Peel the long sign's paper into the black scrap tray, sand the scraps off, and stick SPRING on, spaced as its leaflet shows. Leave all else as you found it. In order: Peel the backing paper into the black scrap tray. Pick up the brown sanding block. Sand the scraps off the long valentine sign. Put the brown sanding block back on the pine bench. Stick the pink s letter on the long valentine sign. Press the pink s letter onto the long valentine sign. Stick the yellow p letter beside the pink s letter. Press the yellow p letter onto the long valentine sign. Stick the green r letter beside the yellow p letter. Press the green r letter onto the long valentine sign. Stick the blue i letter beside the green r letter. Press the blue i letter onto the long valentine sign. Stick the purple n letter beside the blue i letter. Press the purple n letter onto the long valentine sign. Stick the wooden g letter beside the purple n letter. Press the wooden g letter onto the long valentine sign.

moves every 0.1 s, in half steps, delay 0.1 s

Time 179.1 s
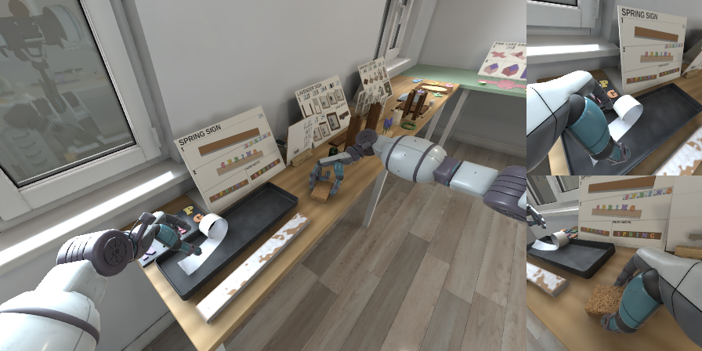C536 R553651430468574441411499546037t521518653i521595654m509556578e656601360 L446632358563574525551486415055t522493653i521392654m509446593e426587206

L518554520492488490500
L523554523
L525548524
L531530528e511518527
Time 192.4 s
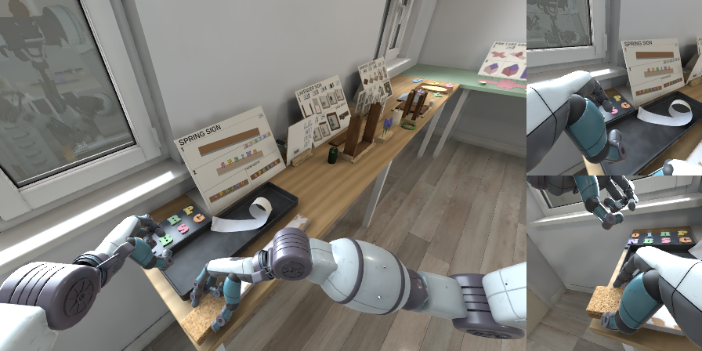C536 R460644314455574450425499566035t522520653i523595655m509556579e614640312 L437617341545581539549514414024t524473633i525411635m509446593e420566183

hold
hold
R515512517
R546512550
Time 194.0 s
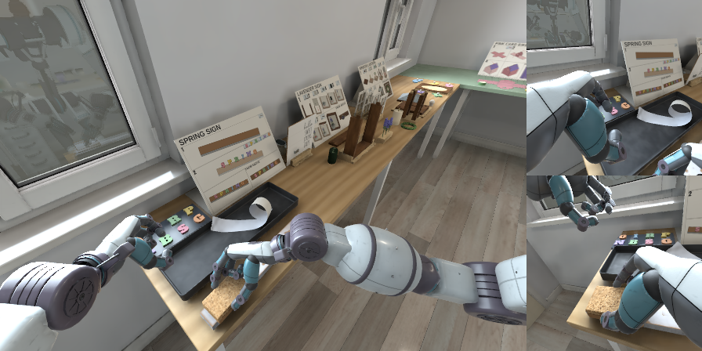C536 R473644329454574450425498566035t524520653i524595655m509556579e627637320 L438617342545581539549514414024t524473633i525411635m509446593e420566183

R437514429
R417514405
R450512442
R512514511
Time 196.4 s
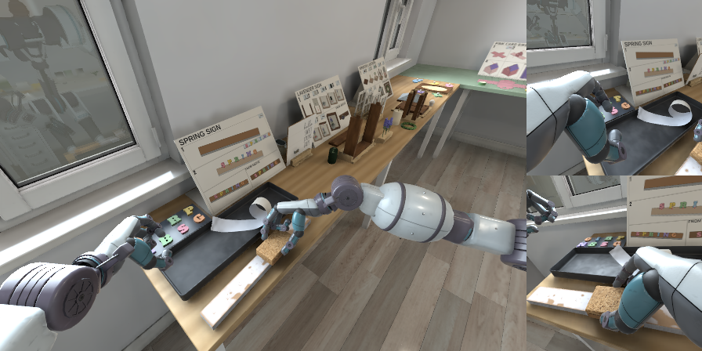C536 R507644368455574450425498566035t524520653i524595655m509556579e659619338 L437617341545581539549514414024t524473633i525411635m509446593e420566183

R585514596
R585514596
R583514595
R584512593
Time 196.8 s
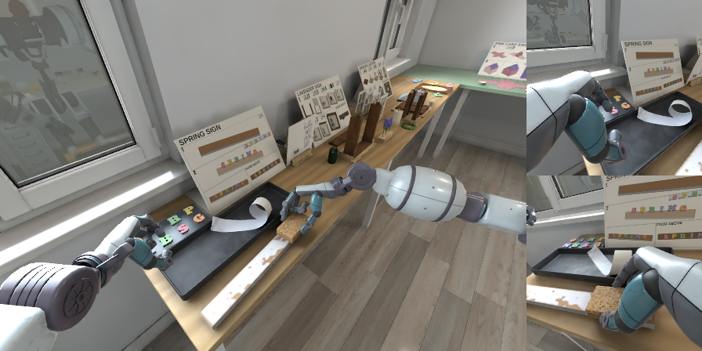C536 R524644387455574450425498566035t524520653i524595655m509556579e669609343 L437617341545581539549514414024t524473633i525411635m509446593e420566183

R568512575
R537510542
hold
hold
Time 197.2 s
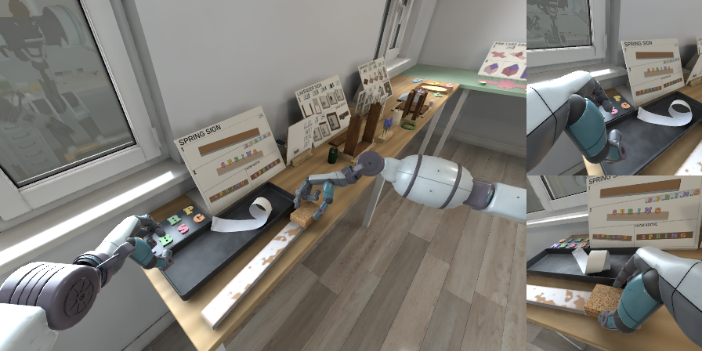C536 R532645396455574449425499566035t527520653i523595655m509556579e672606345 L437617341545581539549514414024t524473633i525411635m509446593e420566183

hold
R485510480
R454512447
R428512417
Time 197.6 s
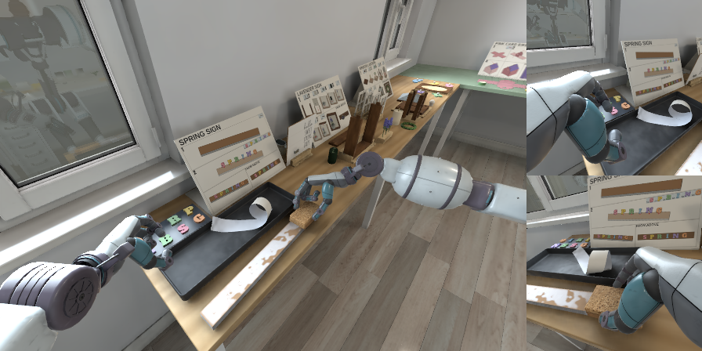C536 R529645393455574450425499566035t526520653i523595655m509556579e671607344 L437617342545581539549514414024t524473633i525411635m509446593e420566183

R418512404
R416512402
R418512404
R420512405
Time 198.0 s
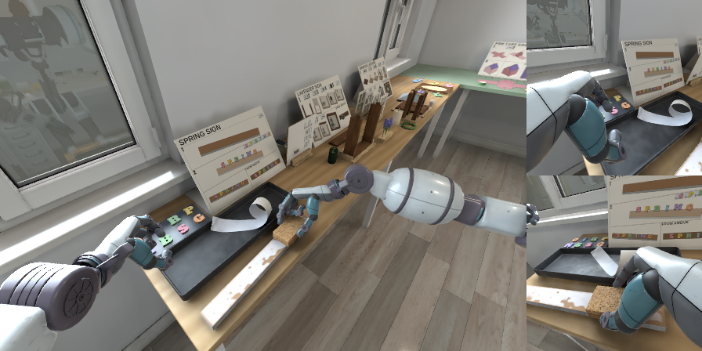C536 R512644374455574450425498566035t524520653i523595655m509556579e663615340 L437617341545581539549514414024t524473633i525411635m509446593e420566183

R418512404
R416512402
R416512402
R417512405
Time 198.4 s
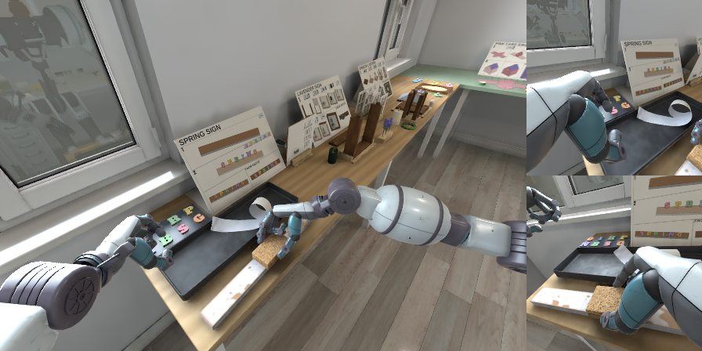C536 R496644356455574450425498566035t524520653i523595655m509556579e650625334 L437617341545581539549514414024t524473633i525411635m509446593e420566183

R418512404
R418512404
R418512404
R416512402
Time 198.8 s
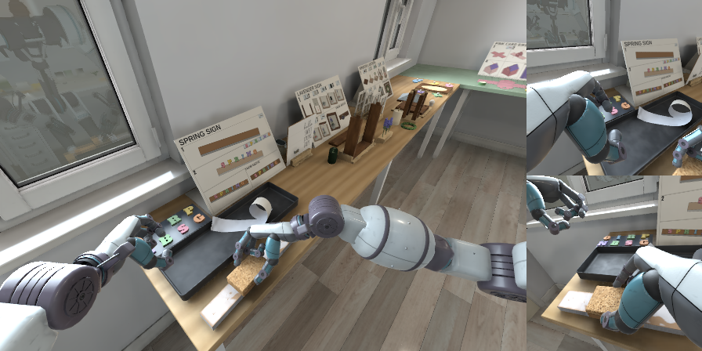C536 R480644337455574450425498566035t524520653i523595655m509556579e634634324 L437617342545581539549514414024t524473633i525411635m509446593e420566183

R417512405
R418512404
R418512404t500540490
R452512443
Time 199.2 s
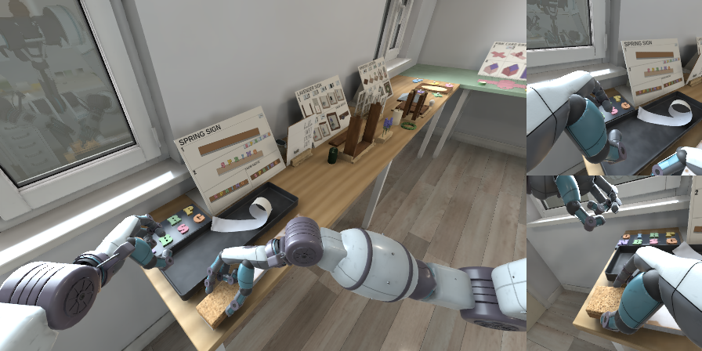C536 R464644318455574450425498566035t523520653i523595655m509556579e618640313 L437617342545581539549514414024t524473633i525411635m509446593e420566183

R512514511
R561514570
R583514595
R552514559
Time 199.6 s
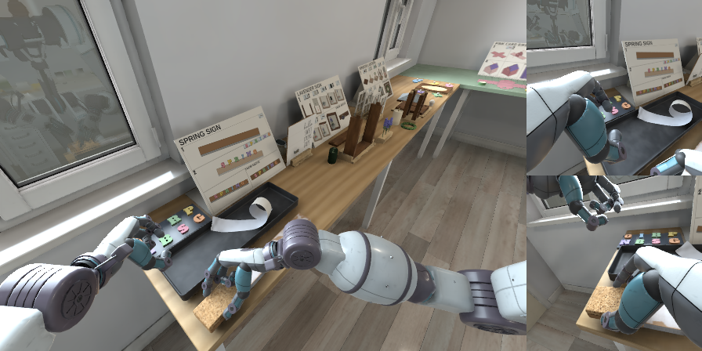C536 R471644326455574450425498566035t523520653i524595655m509556579e625638317 L437617341545581539549514414024t524473633i525411635m509446593e420566183

R489514488
R437514429
R418514404
R450512442
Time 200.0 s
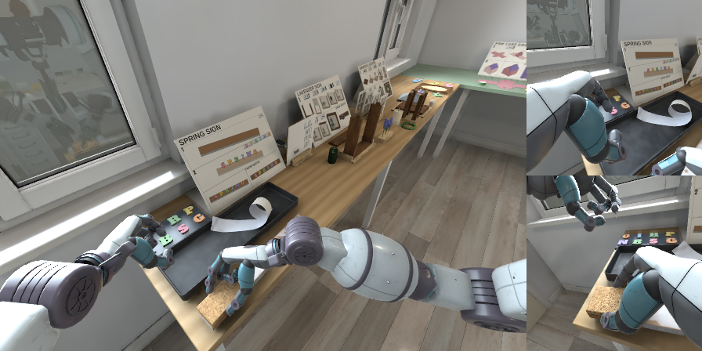C536 R464644318455574450425499566035t523520653i523595655m509556579e617640312 L437617341545581539549514414024t524473633i525411635m509446593e420566183

R512514511
R563514571
R585514596
R585514596
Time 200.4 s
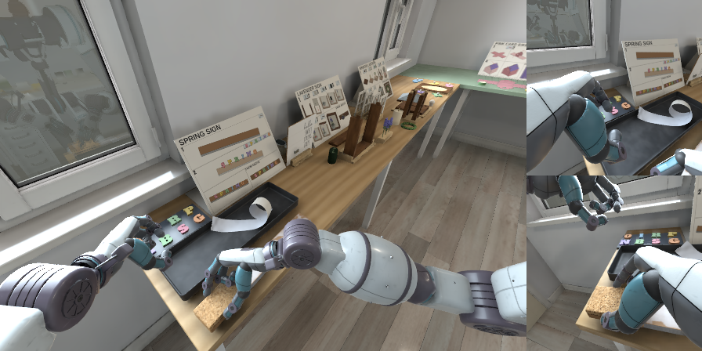C536 R471644326455574450425499566035t523520653i524595655m509556579e625638317 L437617341545581539549514414024t524473633i525411635m509446593e420566183

R583514595
R582514594
R583514595
R585514596
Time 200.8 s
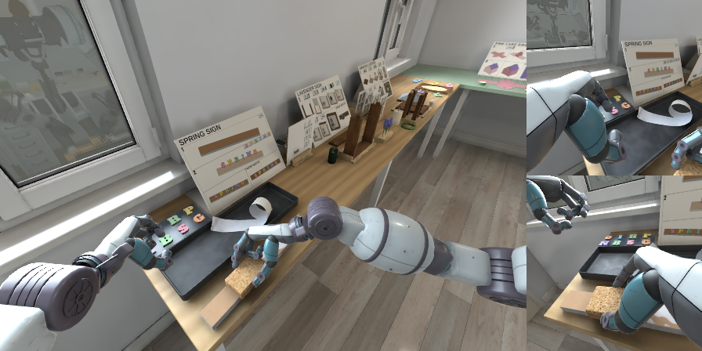C536 R487644345455574450425498566035t523520653i524595655m509556579e641631327 L437617341545581539549514414024t524473633i525411635m509446593e420566183

R587514597
R585514596
R583514595
R583514595
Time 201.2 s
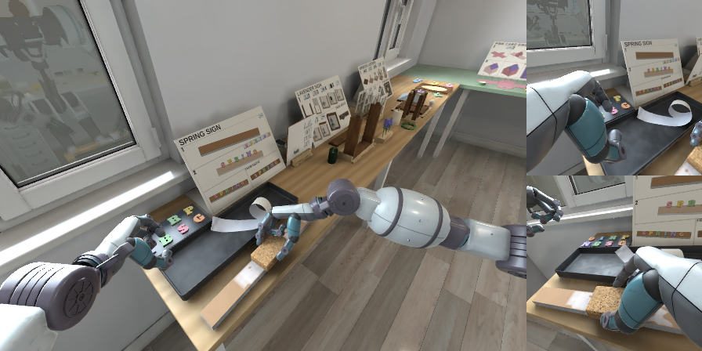C536 R503644363455574450425499566035t523520653i524595655m509556579e656622336 L437617341545581539549514414024t524473633i525411635m509446593e420566183

R585514596
R585514596
R585514596
R583514595
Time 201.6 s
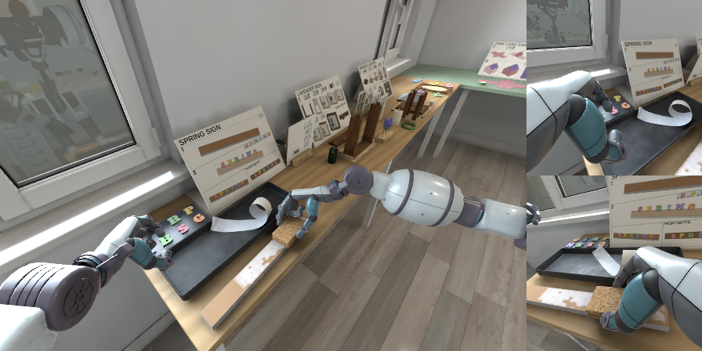C536 R520644382455574450425499566035t523520653i524595655m509556579e667612342 L437617341545581539549514414024t524473633i525411635m509446593e420566183

R583512595
R568512575
R538512540t501540490
hold
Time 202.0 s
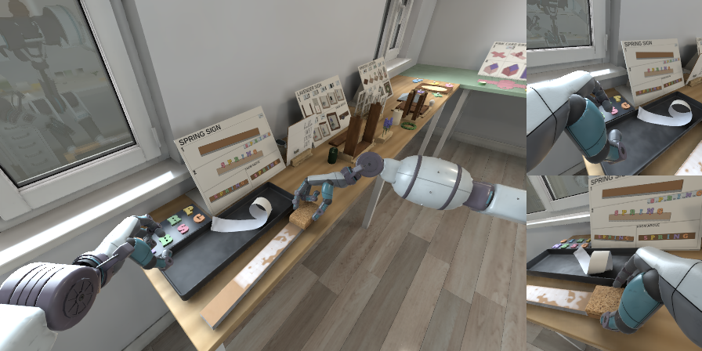C536 R532644396455574450425499566035t523520653i524595655m509556579e672606344 L437617341545581539549514414024t524473633i525411635m509446593e420566183

hold
hold
R485512483
R457512449
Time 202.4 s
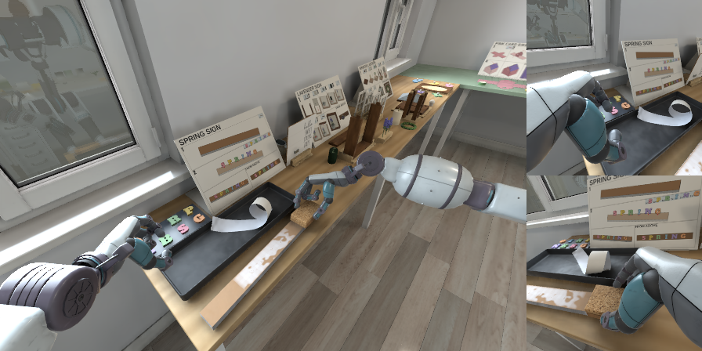C536 R531644395455574450425499566035t523520653i523595655m509556579e672606344 L437617341545581539549514414024t524473633i525411635m509446593e420566183

R431512420
R418512406
R450512442
R512512511
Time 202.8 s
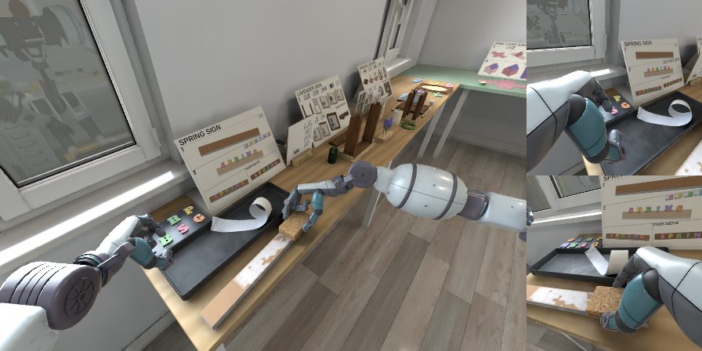C536 R519644381455574450425499566035t523520653i523595655m509556579e666612342 L437617341545581539549514414024t524473633i525411635m509446593e420566183

R564512570
R583512595
R550512555
R487512487
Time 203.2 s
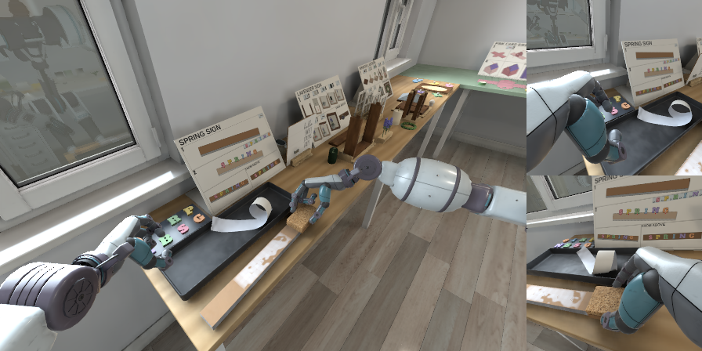C536 R531644395455574450425498566035t522520653i524595655m509556579e672606344 L437617342545581539549514414024t524473633i525411635m509446593e420566183

R438512427
R416512402
R416512402
R418512404
